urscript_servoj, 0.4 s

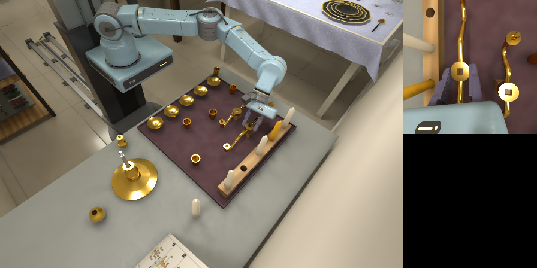R joints -42 86 -83 58 -111 -85 97, 730 77 71, 11 -63 -76, -98 -18 0, 32. Torso joints 480. Camera 941 -390 684, -39 42 -82, 72 70 2
servoj([-0.7386, 1.5035, -1.4504, 1.0036, -1.9301, -1.4799, 1.6956])
rq_move(140)
set_torso([0.480])

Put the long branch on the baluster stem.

servoj([-0.7939, 1.4748, -1.5038, 1.2100, -1.8951, -1.3188, 1.3831])
rq_move(255)
